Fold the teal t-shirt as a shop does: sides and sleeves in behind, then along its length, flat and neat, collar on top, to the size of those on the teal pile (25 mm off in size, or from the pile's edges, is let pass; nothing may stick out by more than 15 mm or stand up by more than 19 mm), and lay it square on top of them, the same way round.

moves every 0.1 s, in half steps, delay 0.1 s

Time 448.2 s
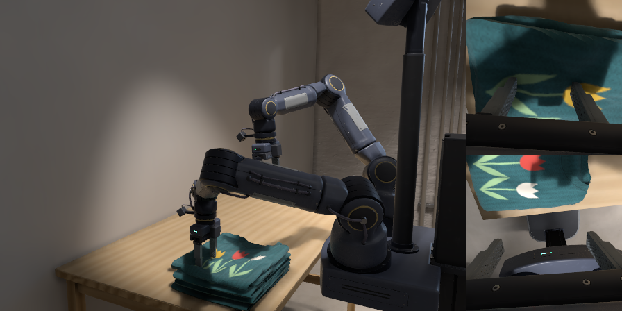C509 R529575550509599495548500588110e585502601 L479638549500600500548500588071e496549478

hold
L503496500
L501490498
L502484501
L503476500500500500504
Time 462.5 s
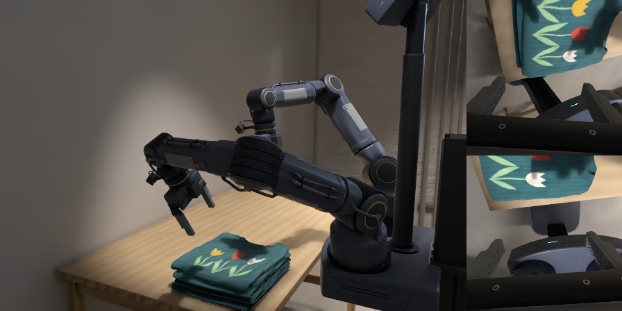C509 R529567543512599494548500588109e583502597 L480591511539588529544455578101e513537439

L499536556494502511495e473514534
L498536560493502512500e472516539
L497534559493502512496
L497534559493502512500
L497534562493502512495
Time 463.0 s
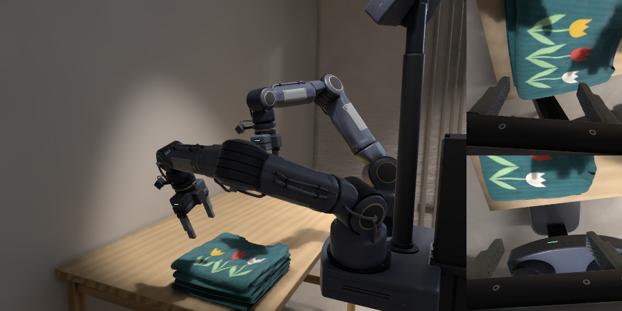C509 R529567543512599494548500588109e583502597 L479601526531593522549465580089e506540449

L496532566492502514500
L495530567493502515495
L493528569493504515500e479512565
L495526567493504515495e479518568
L495526567493504515500
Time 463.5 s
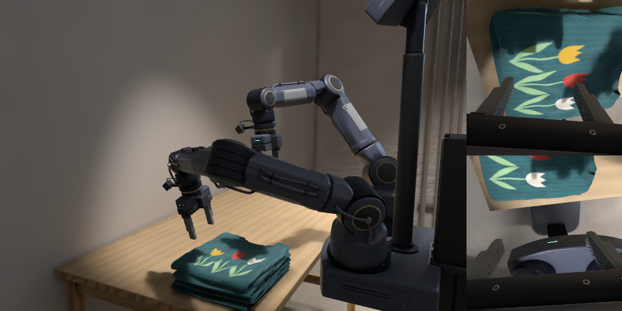C509 R529567543512599494548500588109e583502597 L477611545519597514555478580074e499543469

L496526563493504515495
L497528559493504515500
L499528553494504513496
L502530545494506511500
L503530538494506511500
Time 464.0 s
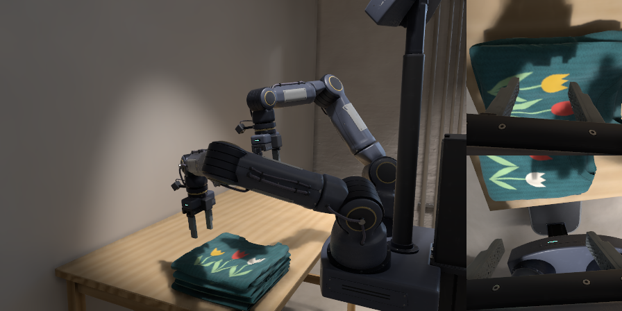C509 R529567543512599494548500588109e583502597 L476619561507600507561490579065e497546485

L502534530496504512500
L503536525497504510495e496522530
L504534521498504509500
L503532518497504507500
L502524510
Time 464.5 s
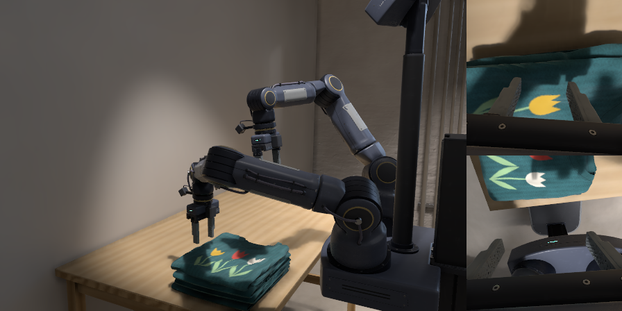C509 R529567543512599494548500588109e583502597 L476628568499600503564498577060e496550492

L503518502
L504518498
L504518498
L503518500
L503516500
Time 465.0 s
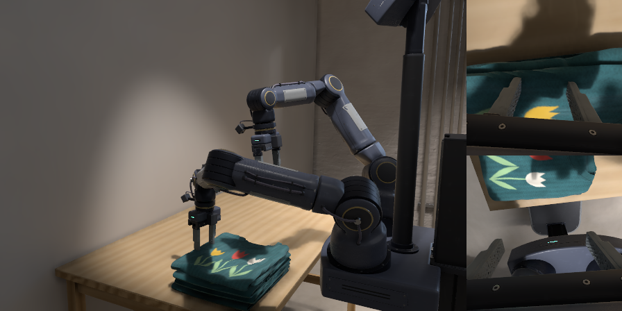C509 R529567543512599494548500588109e583502597 L476634569498600502565500576060e496553495

L503514500
L504512498
L501510498
L501508498
hold
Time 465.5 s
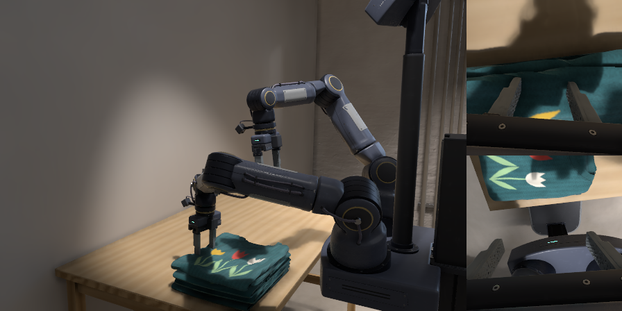C509 R529567543512599494548500588109e583502597 L477637569498600502565500576060e496554495

hold
hold
hold
hold
L502498497
L502492497
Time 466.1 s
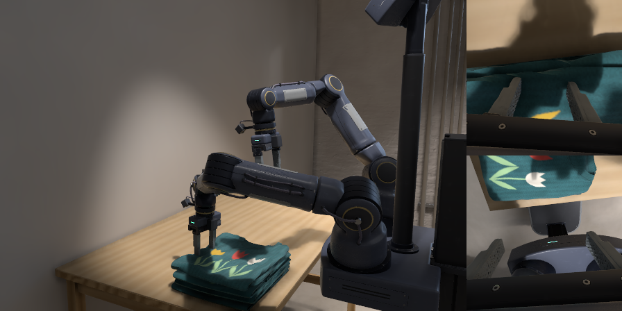C509 R529567543512599494548500588109e583502597 L477638569498600502565500576060e496554495

L503484500
L503478500e501496496
L502472497
L501468493502498501500
L500466487
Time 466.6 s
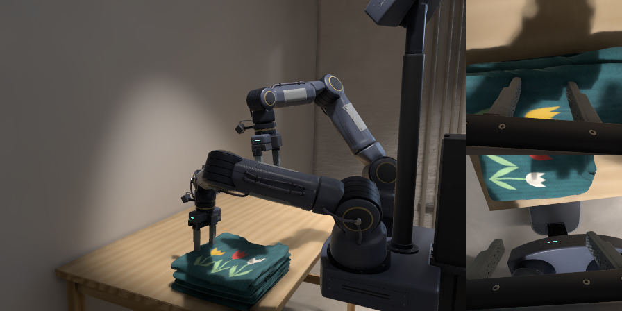C509 R529567543512599494548500588109e583503597 L477633568498600502565500576060e496552494

L501470480500496500500
L500476472498494499500
L497480462498492499497
L496486453498490499500
L496488448498488499500e501490457
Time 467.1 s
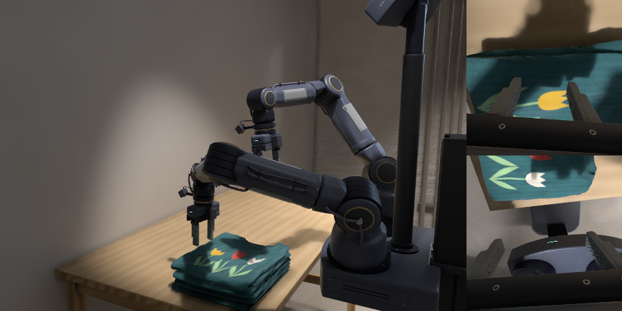C509 R529567543512599494548500588109e583502597 L476626561498600502561500580060e497547488

L497494443498488499497e501494454
L498500445498490499497
L497504446497490498500
L496506451498490496500
L497508459500492497500
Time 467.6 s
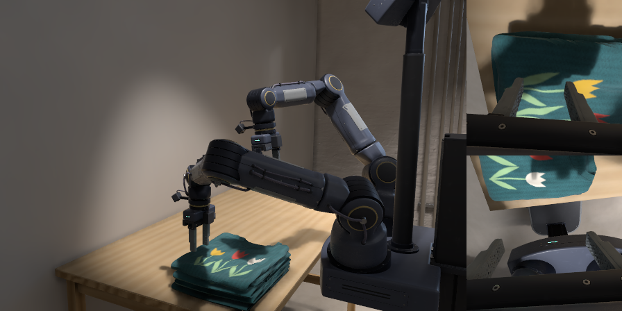C509 R529567543512599494548500588109e583502597 L474626547499600500552500585054e498544477

L496510466500492500496
L499516476
L500520484500496500500
L501522493e495518496
L501520498e494520501
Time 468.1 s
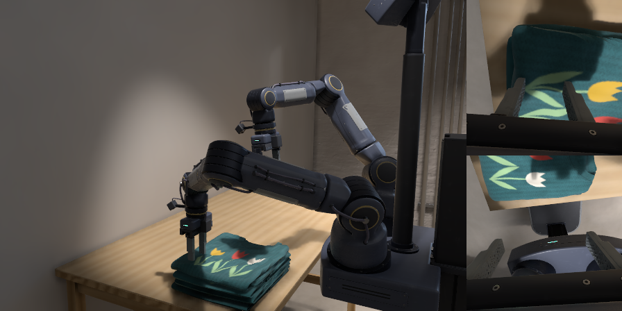C509 R529567543512599494548500588109e583502597 L473631540500600500547500588050e498545471

L502516501
L502514501
L503514500
L503514500
L503512500
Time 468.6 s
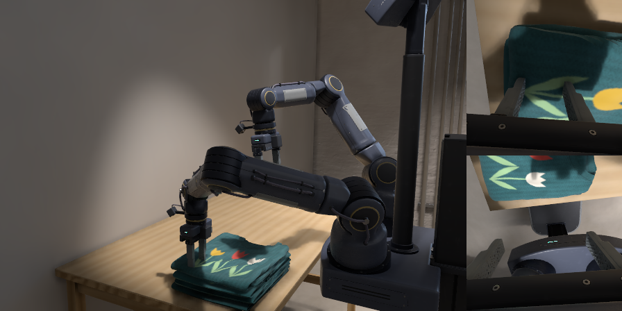C509 R529567543512599494548500588109e583503597 L473635540500600500547500588050e497547471

L502512501
L502508501
L502506501
L503504500
hold
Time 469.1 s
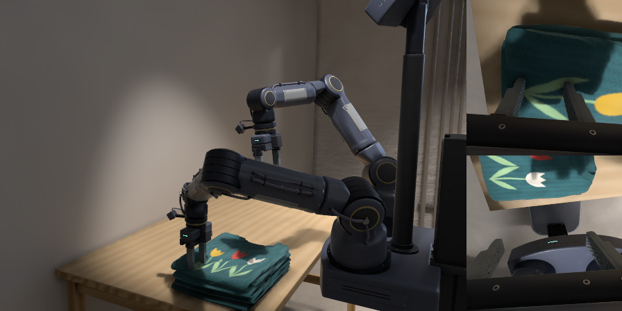C509 R529567543512599494548500588109e583503597 L473638540500600500547500588050e497548471

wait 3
L503496500
L503490500
L503482500
L503476500500500500503
L501470498
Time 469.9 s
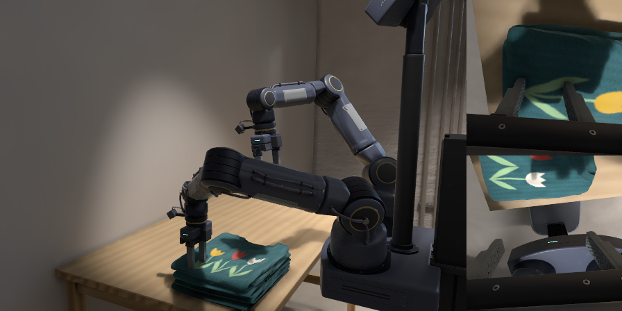C509 R529567543512599494548500588109e583503597 L473636540500600500547500588050e497547471

L501466498502500497507
L501460496505500497500e505492481
L502460491507500495506
L502456488508500493500
L501454486507500491507
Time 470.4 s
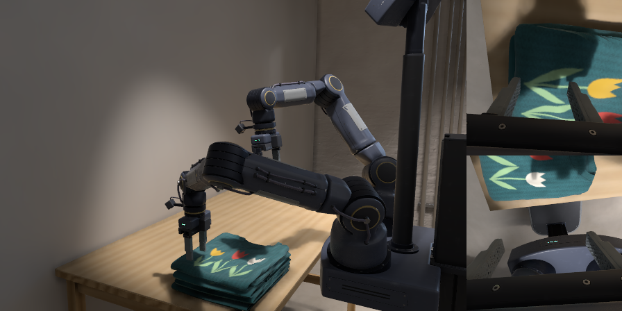C509 R529567543512599494548500588109e583502597 L473626538503600504547495588063e500543466

L503454480510500490500
L505452471513502487508
L509452463515502484500e516500448
L510452459517502483508e517504447
L512454456517502483500e518504448
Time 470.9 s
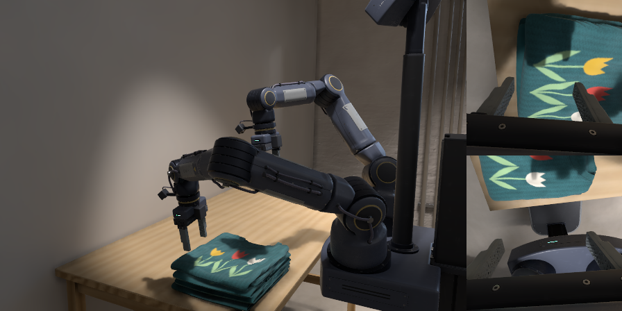C509 R529567543512599494548500588109e583502597 L473615532513598514547481586078e503540457

L513454454517502483507
L513452454517502483500
L514452457515502481505
L514454460514504483500
L516456461512504484504
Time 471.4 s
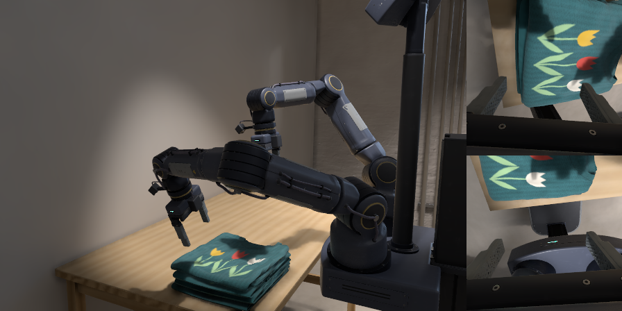C509 R529567543512599494548500588109e583502597 L476601519531591529543459581098e510540442

L516456461512504484500
L517458463512504484504e513510474
L517462463511504486500
L518464465510504488503
L517466470509504489500
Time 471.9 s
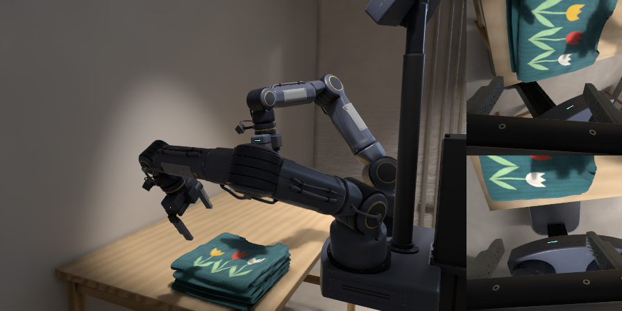C509 R529567543512599494548500588109e583502597 L480591508543582538540445574109e514541435

L515470471507504491500
L514472476506504489500
L512476479505504491500
L509486489504502495500
hold
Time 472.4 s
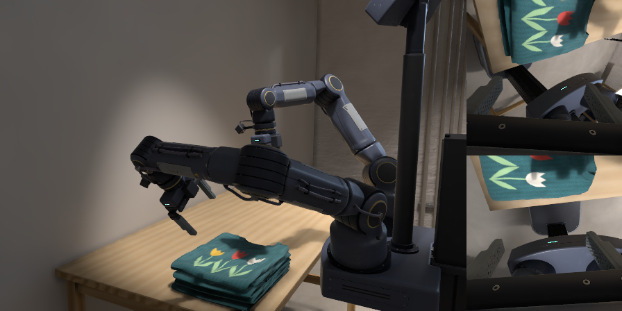C509 R529567543512599494548500588109e583502597 L482584502551575541537437569109e517540432

hold
hold
R501512496
R498528490502500501495
R496538486
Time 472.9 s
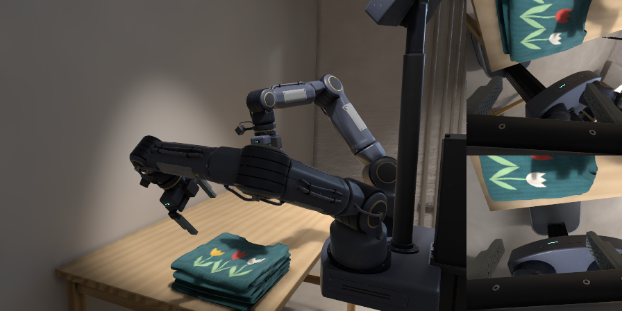C509 R529569542512599494548500588109e582503597 L483584502552575541537437568109e517540432

R495542483500500503489 L503498500
R495548483501500506500
R494552482502500504494e474516494
R492554481502500504500e469520491
R492558478502500504493
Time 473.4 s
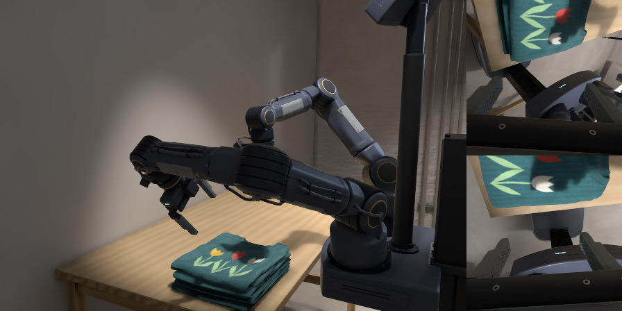C509 R526584537509599496548499588092e575507594 L483584501552575541537437568109e517540432

R492562478501500506500
R492564475501500506490
R490562477503500505500
R490562474503500505490
R490564471502500507500
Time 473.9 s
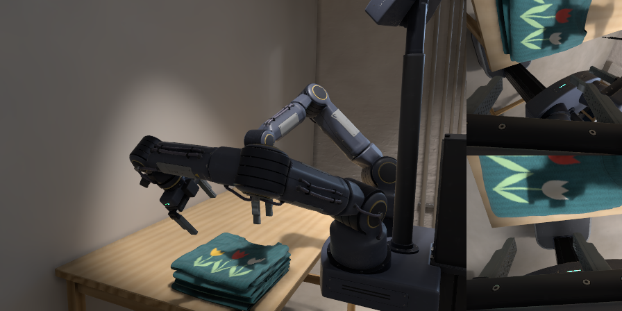C509 R524599531506600498548499588068e568511589 L483584502552575541537437568109e517540432

R490562471502500507491e467528471
R492560475502500507500e468530472
R492560478502500507495e471528472
R494556485
R496556489500500503497
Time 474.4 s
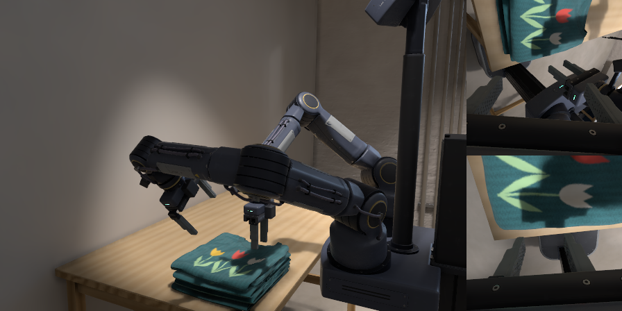C509 R520617524500600500548500588051e559519580 L483584501552575541537437568109e517540432

R498552493
R499546494
R500540497500500500500
R501536498
R501526498
